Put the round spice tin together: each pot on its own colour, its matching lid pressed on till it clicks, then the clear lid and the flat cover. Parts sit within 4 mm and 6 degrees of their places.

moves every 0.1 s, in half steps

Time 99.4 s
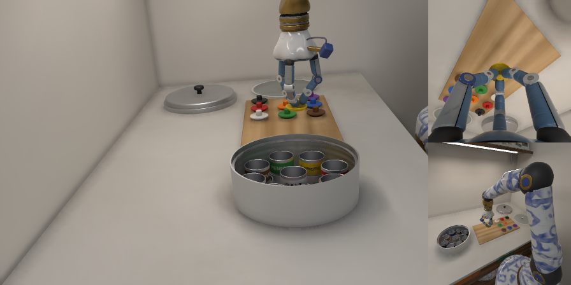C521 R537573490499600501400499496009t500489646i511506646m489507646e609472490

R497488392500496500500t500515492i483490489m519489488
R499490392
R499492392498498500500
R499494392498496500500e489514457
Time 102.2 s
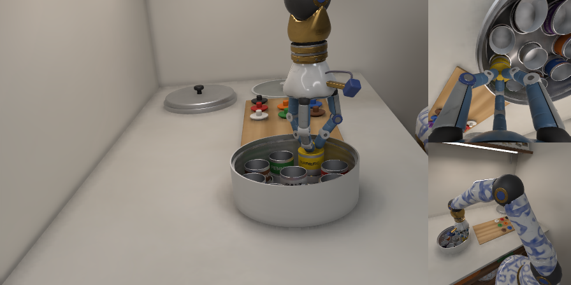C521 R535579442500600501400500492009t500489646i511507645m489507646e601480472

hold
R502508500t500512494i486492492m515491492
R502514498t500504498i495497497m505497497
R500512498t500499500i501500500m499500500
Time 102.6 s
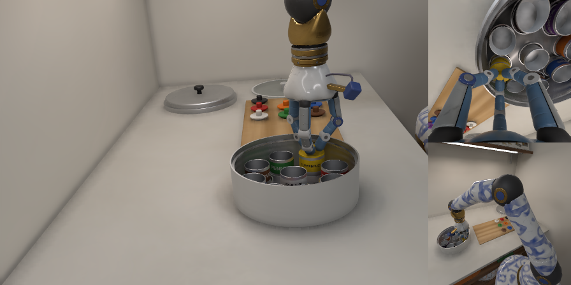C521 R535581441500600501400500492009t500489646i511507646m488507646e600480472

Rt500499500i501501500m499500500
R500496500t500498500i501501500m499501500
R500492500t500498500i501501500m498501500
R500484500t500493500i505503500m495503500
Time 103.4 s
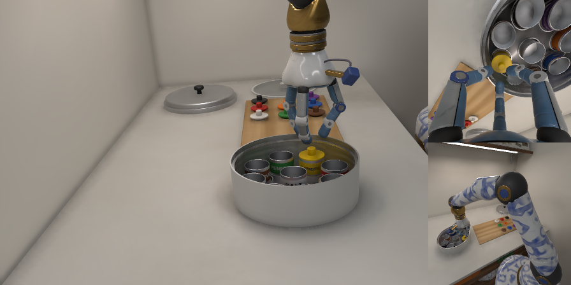C521 R534574444500600501400500493029t500478646i519511646m481511646e603478474

R485484589500510500500
R481496607500512500500
R481502611500514500500
R481508611500516500500
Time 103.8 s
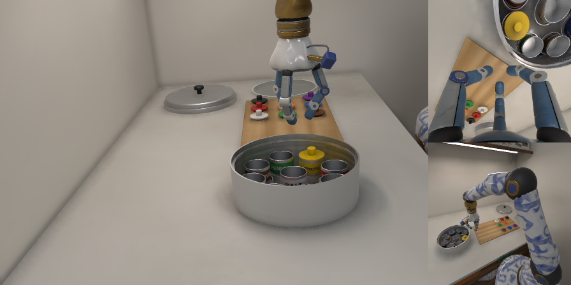C521 R531572465499600500400499501029t500477646i520512646m480511646e604475482

R481512609500514500500
R481514609500514500500
R481514609500516500500
R481514609502516500500
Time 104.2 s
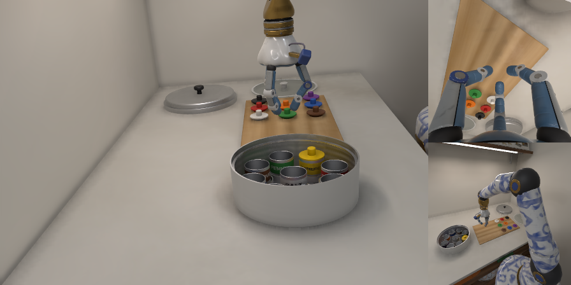C521 R528575488500600499401500512030t500477646i520512646m480511646e601476489

R481514609502516500500
R481516609500514500500
R481516609500514500500
R483514609500514500500
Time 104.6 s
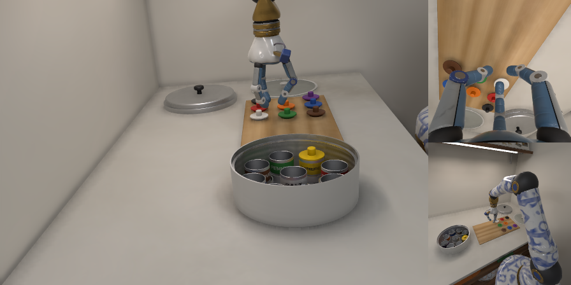C521 R524578512500600499403500523030t500477646i520512646m480511646e596480497

R483514609500514500500
R482514605502514502500
R484514595502512502500
R487510575500508500500
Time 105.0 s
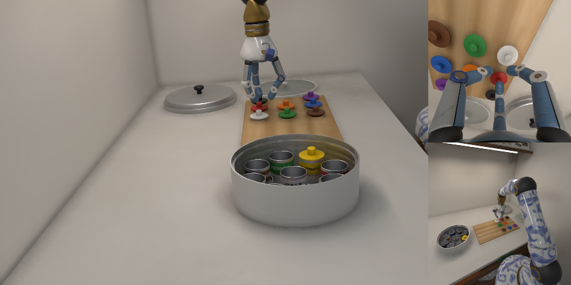C521 R521581531500600500405500532030t500477646i520512646m480511646e590485506

R491508556500506500500
R494504530
hold
hold
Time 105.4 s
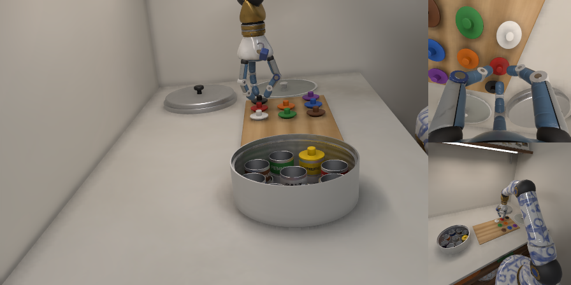C521 R520582541500600499406500535030t500477646i520512646m480511646e588488510

hold
R500512498502500500500t500505500i497498500m504498500
R502526498
R502532500t500505500m504497500
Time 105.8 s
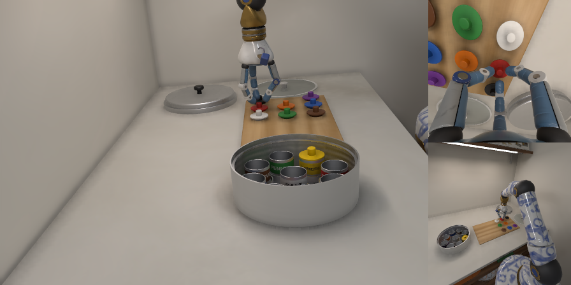C521 R520586541500600500406500535023t500482646i517510646m483510647e588489510

R500528500t500505500i497498500m504497500
R500516500t500505500i497498500m504497500
Rt500505500i497498500m504498500
R500502500t500505500i497498500m504498500
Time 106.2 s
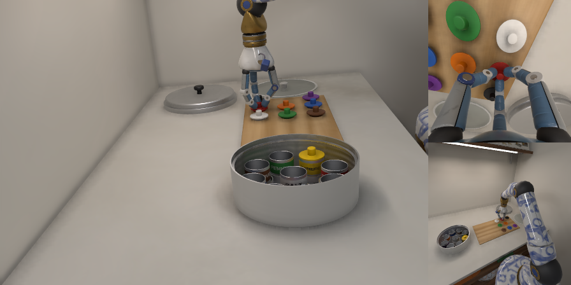C521 R520588541500600500406500535014t500487647i514508646m487507647e587490510

Rt500499500i497498501m504498500
Ri496498501m500499500
R500500500t500502499i499500499m502499499
R500488498t500510496i492496495m509495495
R502472494t500515493i485492490m517491490
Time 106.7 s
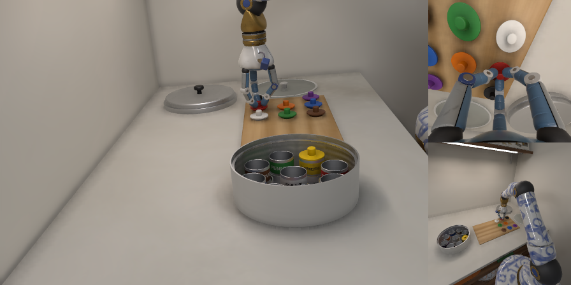C521 R520587541500600500406500535010t500488646i512507646m489507647e587490510

R506458472500502500500t500517491i481489487m521488486
R513456445500506500500
R517464419500506500500t500515492
R520476403500508500500
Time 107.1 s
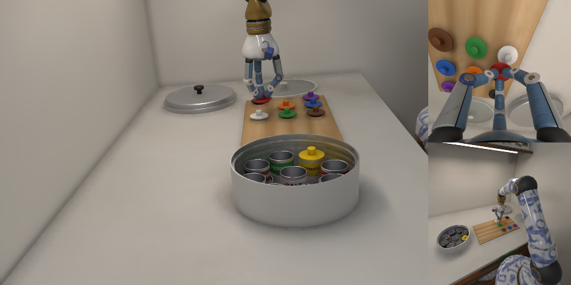C521 R522579528499600501408499538009t500489646i512507646m489506646e592483504

R522484395500510500500
R522484395500510498500
R522484395500508498500
R522486393500510498500
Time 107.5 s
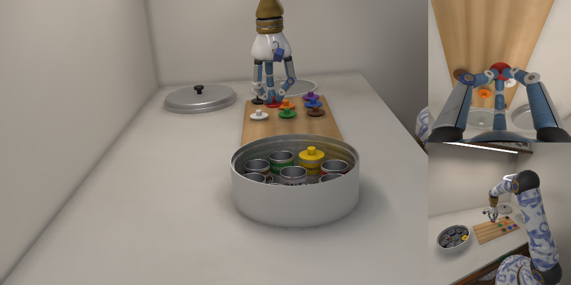C521 R527576506500600501411499545008t500489646i512507646m489506646e599478494

R524486393498510500500
R524486395498510500500
R522486395500510500500
R522486395500510498500
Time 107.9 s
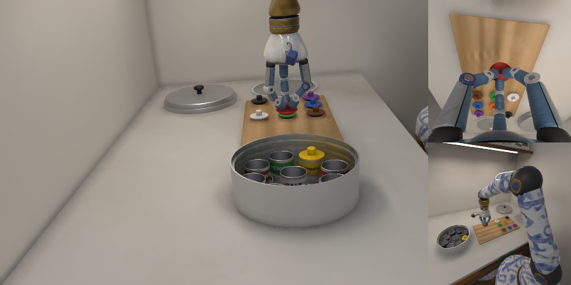C521 R531573483499600501414499552008t500489646i512507646m489506646e604474486

R522486395498510498500
R522488395498510500500
R522492395500510500500
R522494395500510500500
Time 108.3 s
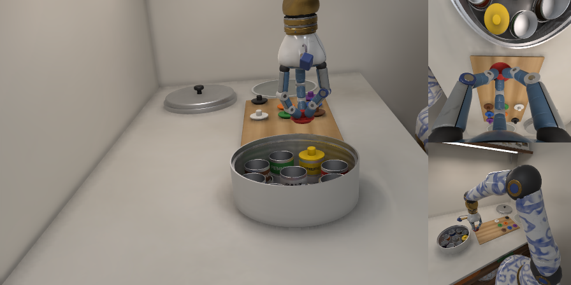C521 R536571461500600501418499558008t500489646i512507646m489506646e608474479

R522498395498510500500
R522500395498510500500
R520500399500508500500i482490489m521489486
R520500407500506500500e503512456
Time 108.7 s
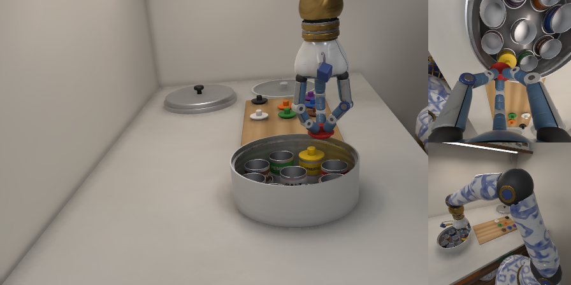C521 R540571439500600501422499563008t500489646i512507646m490507646e608476471

R516500427498506500500
R511498449498504500500
R506500474
hold
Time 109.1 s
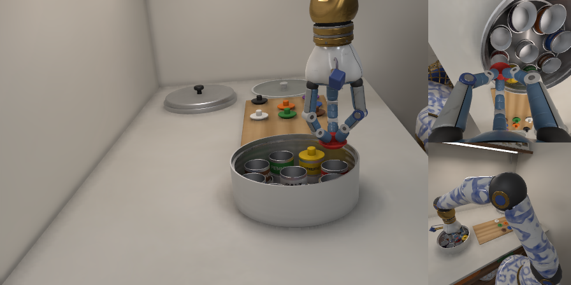C521 R542571429500600501424499565008t500490646i512507646m490507646e608478465

hold
hold
R502520500
R504540500
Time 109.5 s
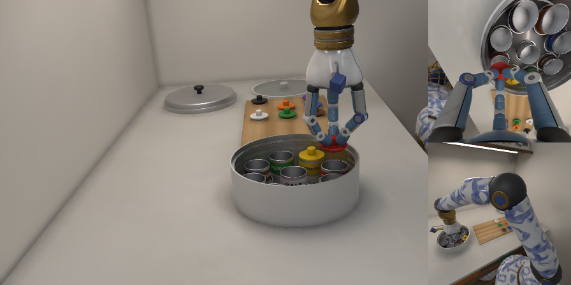C521 R542573429500600501424500565008t500490646i512507646m490507646e608478465

R502544500
R500536502
R500528502
R502524500
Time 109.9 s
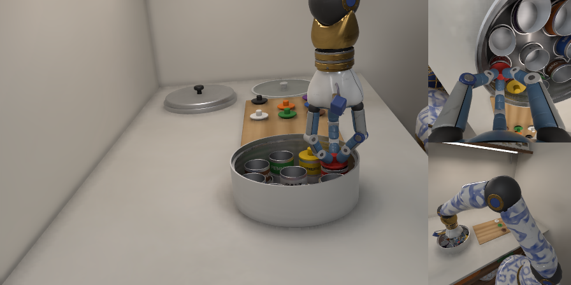C521 R542581429500600501424500565008t500490646i512507646m490507646e606480464

R500524500
R500524500
R500526500i482489488m519488487
R500520500
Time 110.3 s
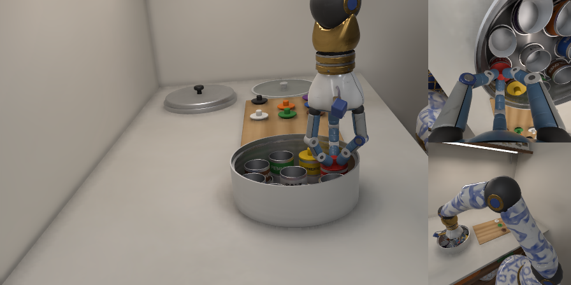C521 R542582429499600500424499565008t500490646i512507645m490507646e605480463

R500502502
R500484502
R502480502
R502486502
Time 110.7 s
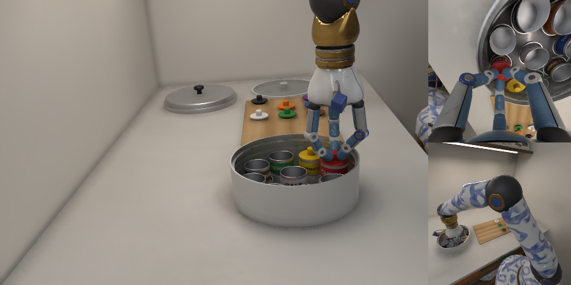C521 R542579430500600500424500565008t500490646i512507645m490507646e606479464

hold
hold
hold
R500508498t500508496i490494495m510494494
R500514498t500501500i499500500m501500500
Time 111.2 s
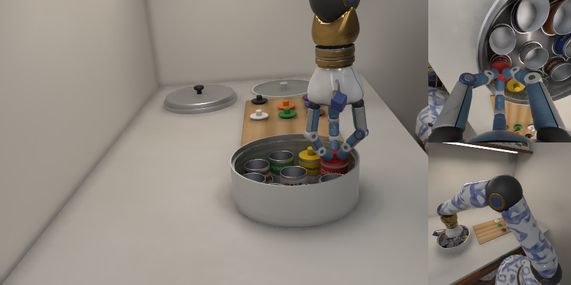C521 R542580430500600501424500565009t500489646i512507646m490507646e606479464

R500512498t500499500i501500500m499500500
R500504500t500498500i501501500m499500500
R500498500t500498499i501501499m499501499
R500492500t500498499i502501499m498501499
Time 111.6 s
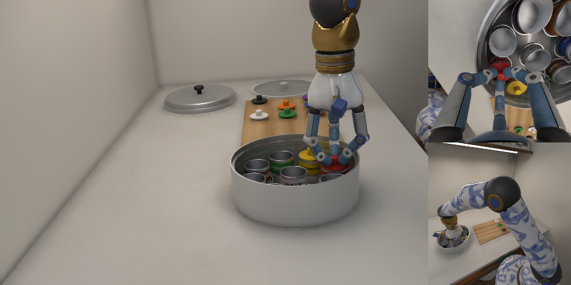C521 R542581429500600501424500565014t500487646i514508646m487508646e606480463

R500484500t500491500i507504500m493504500
R500474504
R497464512t500493501i504502501
R492458528
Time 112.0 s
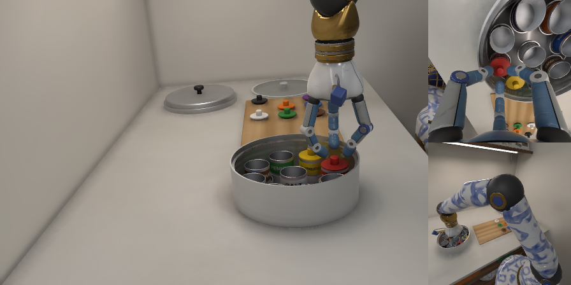C521 R542577430500600500424499565027t500479646i519512646m482511646e607478465

R484470559500498500500
R477484587500496500500
R472494602500496500500
R472498604500494498500
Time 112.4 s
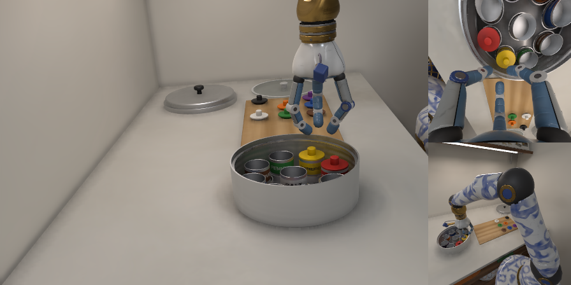C521 R538572447499600500423499563030t500477647i520512646m481512646e608475472

R472502604500494498500
R472504606502494500500
R472508604502494500500
R472512604500494500500
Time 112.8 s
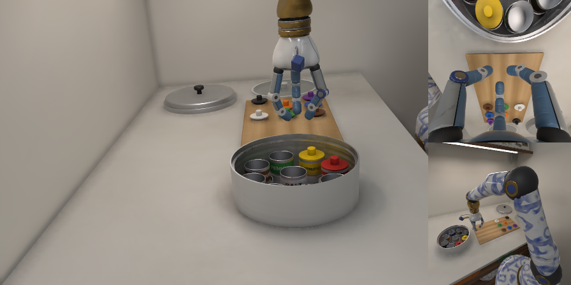C521 R532572469500600500420500560030t500477647i520512646m481512646e605475480

R472516604500494500500
R474518605500494502500
R472518604500494502500
R472516604500494500500
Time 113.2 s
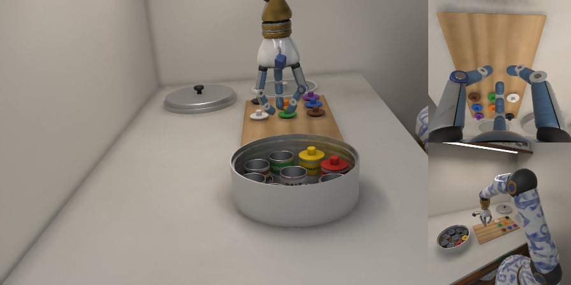C521 R528576488500600500417500556030t500477647i520512646m481512646e600477488

R474518605
R474518605502496500500
R474516601502494502500
R475514589
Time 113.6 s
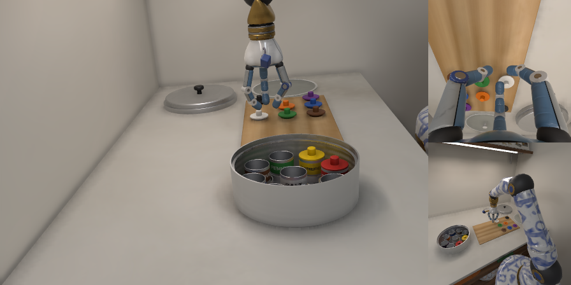C521 R522580513500600500415500553030t500477647i520512646m481512646e593482496

R480512571500496502500
R487508551
R494504528
R497502510
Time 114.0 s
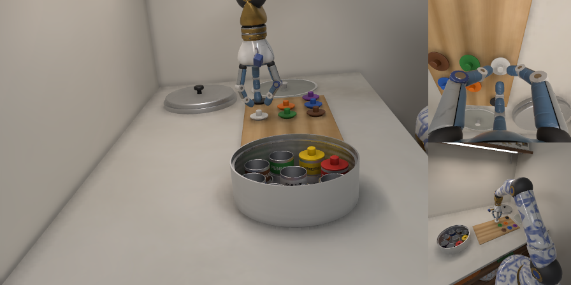C521 R519582525500600500414500551030t500477647i520512646m481512646e589485502

hold
hold
R500514498t500503500i498499500m502498500
R498528496502500498500t500505500i496498500m504497500
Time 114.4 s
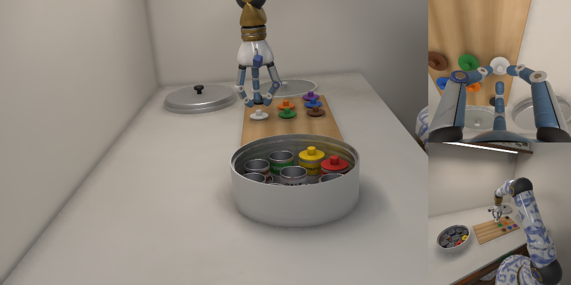C521 R518583525500600500414500551029t500478647i520512646m481511646e589486502

R498532498t500506500i496497500
R500528500t500506500i496497500m504498500
R502516500t500505500i496497500m504498500
Rt500506500i496498500m504498500
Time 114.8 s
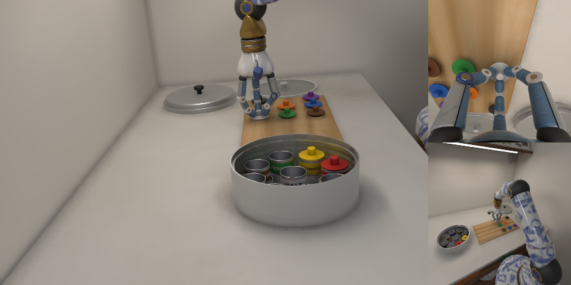C521 R518588525501600501414500551017t500485647i515508647m485509647e587488502

Rt500506500i496498500m504497500
Rt500506500i496498500m502499500
Rt500502499i499499499
R498500500t500507496i492495495m509494495
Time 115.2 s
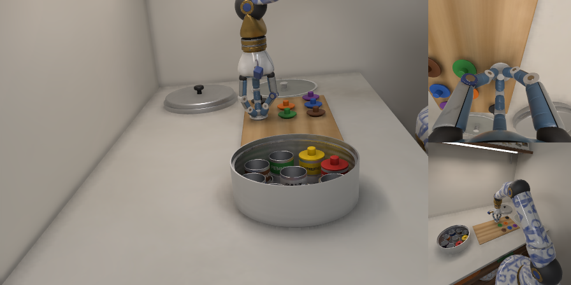C521 R518588524501600501414500551012t500489648i512508647m487508647e587488501

R498486500t500513492i484491490m517489489
R500466494t500517490i480488487m521487486
R504454468t500516491
R506454436500498500500
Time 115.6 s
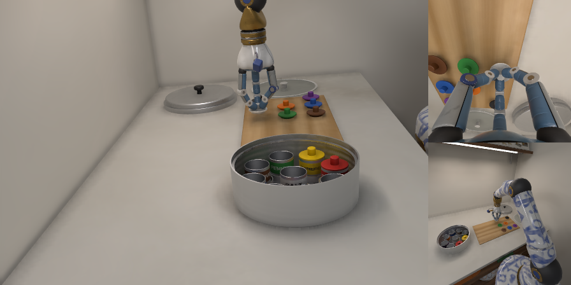C521 R518584523500600501414500551008t500490646i511507646m488507646e589486500

R508464406i481489488
R509472392500496500500
R507478386
R509480386
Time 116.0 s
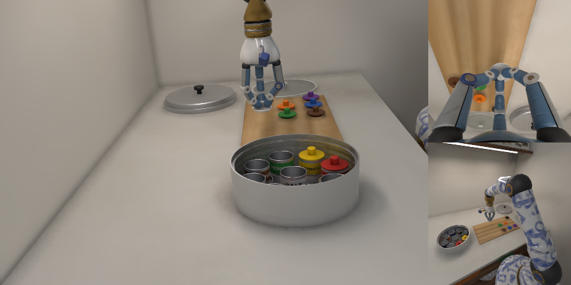C521 R520576500500600501413499549008t500490646i511506646m488507646e594481491

R509480386498496498500
R509480384
R509482386500496500500
R509484386
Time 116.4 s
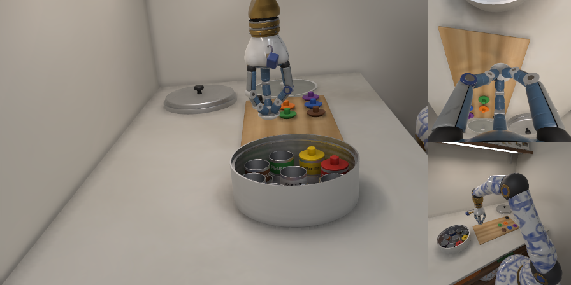C521 R521572476500600501412500547008t500490646i511506646m488507646e597480482

R509488386500496500500
R509492386
R509496386498496500500
R509498384
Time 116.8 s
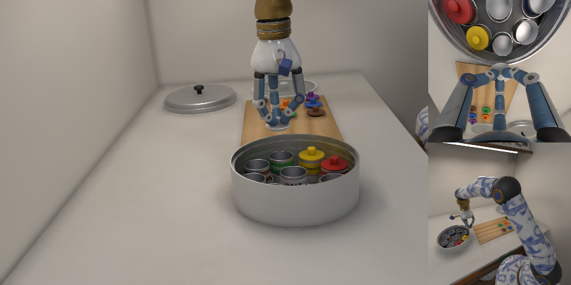C521 R522570452500600501411500545008t500490646i511506646m488507646e597482473

R509500388
R508500398500498500500
R507500418
R504500440498498500500t500515492i480490488
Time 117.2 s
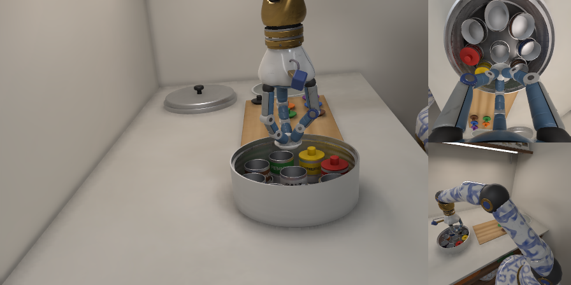C521 R524570430500600501410500544008t500490646i511506646m488507646e595488464

R502500470
hold
hold
hold
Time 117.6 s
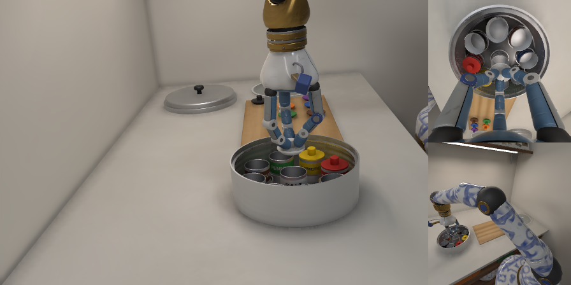C521 R524570426500600501410500543008t500490646i511507646m488507646e594489462

R502522500
R504544500
R504548500
R502536502
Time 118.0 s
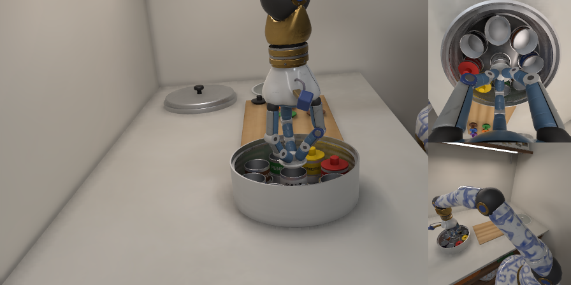C521 R524577426501600501410500543008t500490646i511507646m488507646e593490461

R500528502
R500524500
R500524500
R500526500
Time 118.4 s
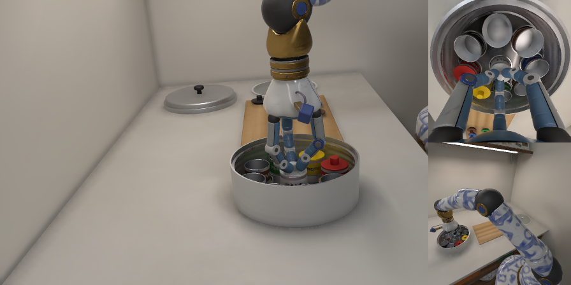C521 R524581427500600500410500543008t500490646i511507646m488507646e593491461

R500528500t500515491i481489487
R500522500
R498504502
R498486502
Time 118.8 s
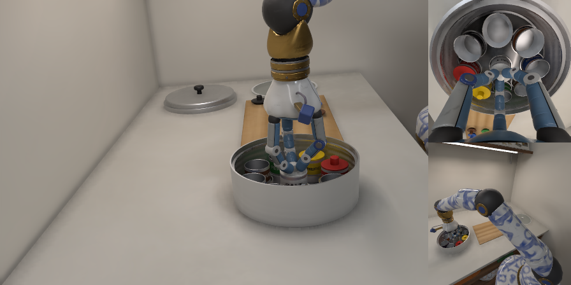C521 R524581427500600500410500543008t500490646i511506646m488507646e593491461

R500482502
hold
hold
hold
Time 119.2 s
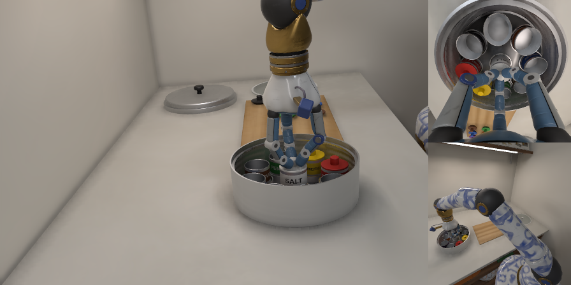C521 R524579427500600500410500543008t500490646i511506646m488507646e593491461

R500506500t500508496i490494494m510494494
R500512498t500499500i499500500m501500500
R500510498i501500500m499500500
Rt500499500i501501500m499501500
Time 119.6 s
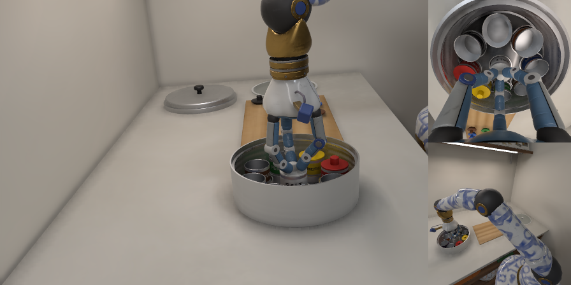C521 R524581427500600500410500543012t500488646i513507646m487508647e593491461

R500498500t500499499i501501499m499501499
R500494500t500498499i502501499m498501499
R500484500t500490500i507504500m493504500
R500474502
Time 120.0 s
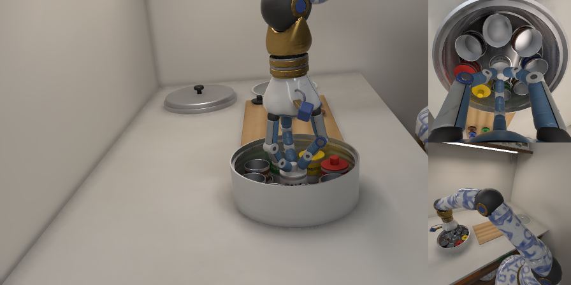C521 R524580427500600500410500543018t500485646i515509645m484509646e593491461

R501464512500498500500i504503501m496502501
R504460528500496500500
R506468560500492500500t500499500
R509484589500486500500
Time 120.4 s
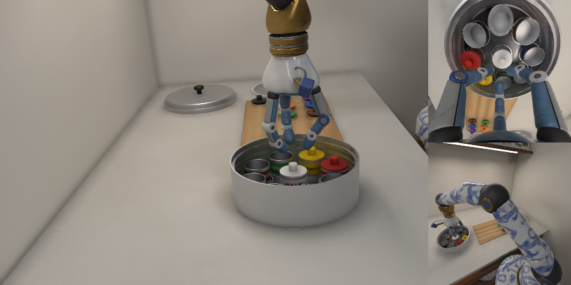C521 R525572433500600500409500540029t500478646i520511646m480512647e596486466

R510494605500482500500
R510498607500480500500
R510500607502480500500
R511502609502480498500
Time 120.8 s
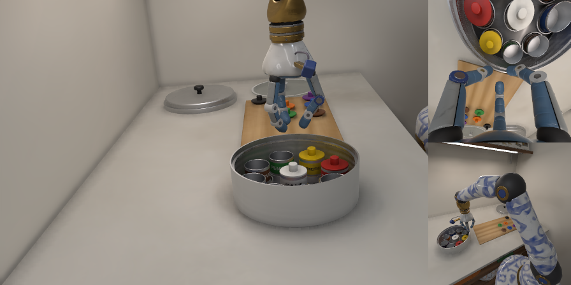C521 R528572455499600500404499527029t500477646i519512646m480512647e600479477

R512504607500480498500e516482537
R510510607500480500500
R510514607502478500500i501500500
R510516607502478500500
